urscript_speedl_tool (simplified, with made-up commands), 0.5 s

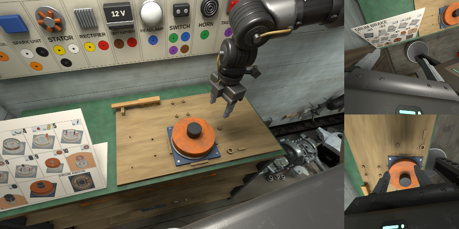R 167 438 396, 0 100 0, 46 0 -89, 65. L -426 136 123, 9 97 20, 96 -4 -26, 110. Base. Head -18 50. Camera 631, 0 77 64, 100 0 0

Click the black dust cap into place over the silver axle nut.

halt
